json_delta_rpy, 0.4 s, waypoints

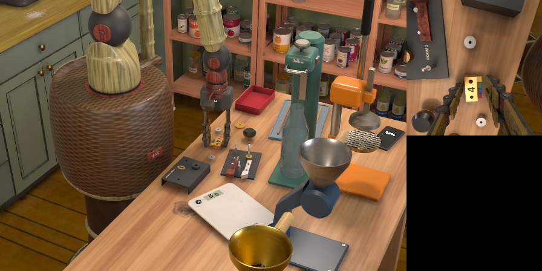R 313 158 21, 0 0 -100, -86 -51 0, 43. Camera 1482 -1096 1116, -59 61 -53, 72 70 -1

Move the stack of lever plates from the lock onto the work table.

{"arm": {"position": {"x": 0.8, "y": 0.7, "z": 13.8}, "rotation": {"roll": 0.3, "pitch": -0.3, "yaw": 0.0}}}
